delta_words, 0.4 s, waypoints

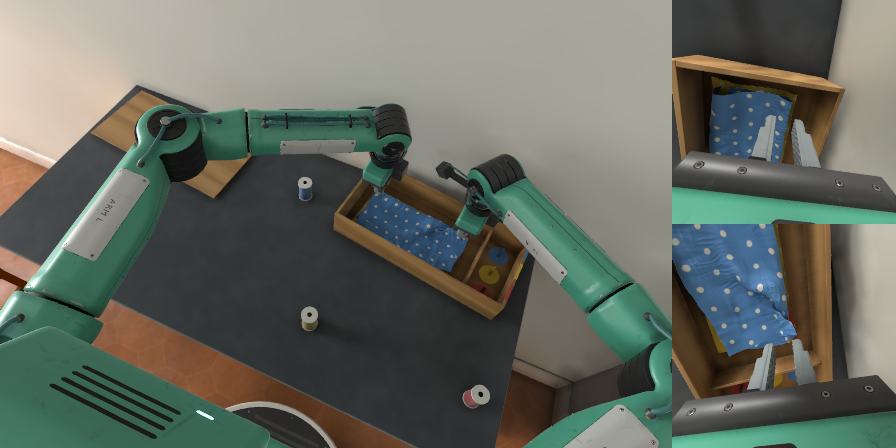R 317 771 468, 8 99 14, 51 -16 85, 21. L 142 766 573, 9 98 15, 51 -18 84, 21. Base. Camera 1706, 4 85 52, 100 -5 0

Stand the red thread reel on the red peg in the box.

R left 23 up 19 near 39 tipnear 8 tipleft 5 open 9 L left 22 up 18 near 36 tipnear 8 tipleft 5 open 9 B500500500
